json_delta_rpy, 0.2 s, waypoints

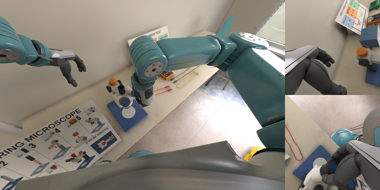R 376 -30 272, 60 37 -70, -60 -36 -71, 32, tips 15 22 124, 21 69 126, 4 68 126. L 467 202 327, 0 0 -100, -99 16 0, 70, tips 15 -4 125, 21 -90 126, 4 -88 126. Base. Camera 133 -12 610, 56 -9 -82, -16 -99 0

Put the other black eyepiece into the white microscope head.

{"right": {"position": {"x": -1.1, "y": 0.4, "z": 1.0}, "grip": 0.34, "thumb": {"thumb_x": 0.8, "thumb_y": -0.4, "thumb_z": -0.2}, "index": {"index_x": 0.1, "index_y": 0.6, "index_z": -0.3}, "middle": {"middle_x": 0.0, "middle_y": 1.0, "middle_z": 0.0}}, "left": {"position": {"x": -3.0, "y": 12.6, "z": -26.0}, "rotation": {"roll": 0.0, "pitch": 0.0, "yaw": -14.0}, "grip": 0.72, "thumb": {"thumb_x": 1.0, "thumb_y": 0.0, "thumb_z": 0.0}, "index": {"index_x": 0.0, "index_y": -1.0, "index_z": 0.0}, "middle": {"middle_x": 0.0, "middle_y": 0.0, "middle_z": -1.0}}, "base": {"forward": 0.1, "left": -0.2, "turn_left": 0.0}}
